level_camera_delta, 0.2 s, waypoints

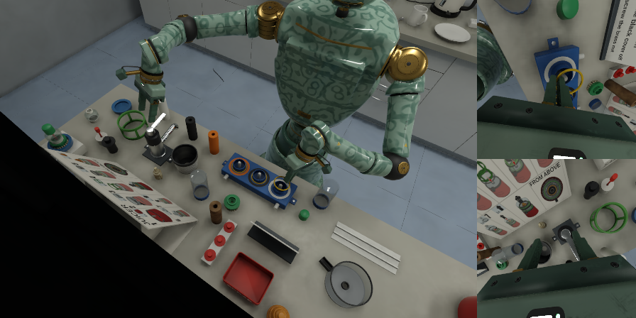R -290 650 627, -28 92 -26, -63 3 78, 60. L 198 813 476, -26 95 -17, -77 -31 -55, 4. Base. Camera 898, 2 82 57, 100 -3 0

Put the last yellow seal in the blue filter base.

R500500500 L501510501500500500496 B500500500
